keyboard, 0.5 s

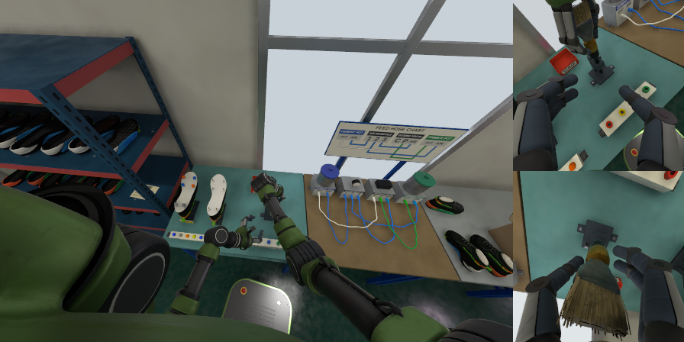R 90 848 434, -1 100 0, -96 -1 -26, 42, tips 0 -30 145, 12 29 147, -12 29 146. L 0 812 297, 48 57 67, 62 32 -72, 59, tips 0 39 146, 12 -37 146, -12 -37 146. Base. Camera 1023, 0 79 61, 100 0 0

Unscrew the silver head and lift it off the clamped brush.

R> s1 e60
